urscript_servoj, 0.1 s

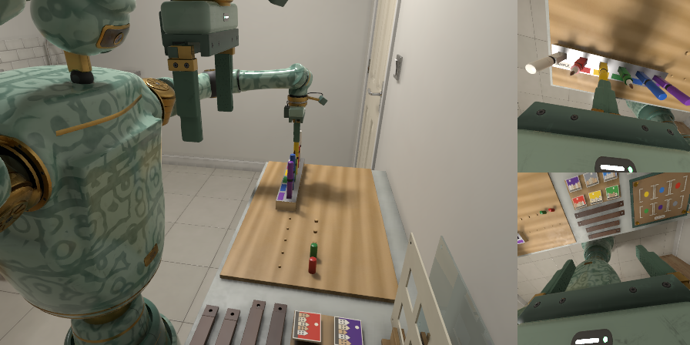R joints 149 36 -96 98 -97 136 -165, 376 -166 478, 0 0 -100, 0 -100 0, 110. L joints 74 85 -61 84 125 -115 -143, 418 583 184, 1 0 -100, 1 -100 0, 0. Torso joints 300. Base. Camera 512 -542 590, -18 88 -43, 98 20 -1
servoj([2.5955, 0.6312, -1.6812, 1.7093, -1.6930, 2.3765, -2.8768]) # right
rq_move(0) # right
servoj([1.2935, 1.4810, -1.0628, 1.4737, 2.1895, -2.0001, -2.4894]) # left
rq_move(255) # left
set_torso([0.300])
set_base([0.000, 0.000, 0.0000])

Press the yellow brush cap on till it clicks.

servoj([2.5952, 0.6212, -1.6827, 1.6995, -1.6938, 2.3777, -2.8789]) # right
servoj([1.2728, 1.4747, -1.0738, 1.4595, 2.1714, -1.9637, -2.5176]) # left
rq_move(254) # left
set_base([0.000, 0.000, -0.0001])
